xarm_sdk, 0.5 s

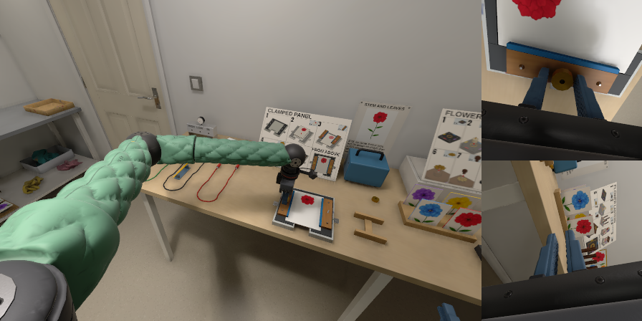R 557 -365 26, 100 6 -1, 1 0 100, 12. L 757 123 51, 0 0 -100, -100 -7 0, 36. Base. Head 25 35. Camera 138 37 664, 74 35 -58, 42 -91 0
right.set_servo_cartesian([556.7, -365.4, 25.7, 90.3, 0.0, 93.3])
right.set_gripper_position(95)
left.set_servo_cartesian([756.6, 123.0, 50.7, -179.9, -0.2, -86.2])
left.set_gripper_position(278)
base.move(0.0, 0.0, 0.0)
head.move(25.1, 35.1)

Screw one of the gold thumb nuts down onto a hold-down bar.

right.set_servo_cartesian([556.7, -365.5, 25.9, 90.3, 0.0, 93.3])
left.set_servo_cartesian([756.2, 122.7, 50.3, -180.1, -0.2, -134.9])
left.set_gripper_position(124)
